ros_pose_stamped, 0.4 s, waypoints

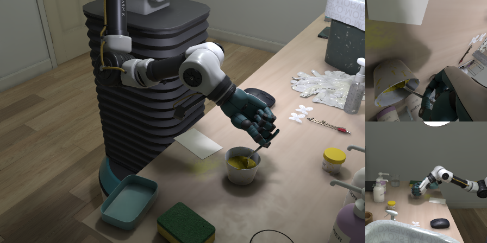R 611 -371 78, 89 -38 -27, 13 77 -62, 0, tips 18 38 106, 19 50 107, 6 45 63, -10 43 56, -22 42 51. Camera 794 -957 546, -47 68 -57, 82 57 0
pose: {position: {x: 0.6109, y: -0.3712, z: 0.0775}, orientation: {x: -0.122, y: 0.788, z: -0.317, w: 0.514}}
gripper: {position: 0.0000}
thumb: {thumb_x: 0.0179, thumb_y: 0.0377, thumb_z: 0.1059}
index: {index_x: 0.0194, index_y: 0.0496, index_z: 0.1073}
middle: {middle_x: 0.0063, middle_y: 0.0454, middle_z: 0.0625}
ring: {ring_x: -0.0099, ring_y: 0.0429, ring_z: 0.0561}
little: {little_x: -0.0220, little_y: 0.0421, little_z: 0.0508}

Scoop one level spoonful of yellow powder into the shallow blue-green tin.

pose: {position: {x: 0.6131, y: -0.3691, z: 0.0708}, orientation: {x: -0.195, y: 0.792, z: -0.383, w: 0.434}}
gripper: {position: 0.0003}
thumb: {thumb_x: 0.0206, thumb_y: 0.0496, thumb_z: 0.0989}
index: {index_x: 0.0214, index_y: 0.0415, index_z: 0.1023}
middle: {middle_x: 0.0062, middle_y: 0.0445, middle_z: 0.0630}
ring: {ring_x: -0.0100, ring_y: 0.0431, ring_z: 0.0560}
little: {little_x: -0.0216, little_y: 0.0421, little_z: 0.0507}
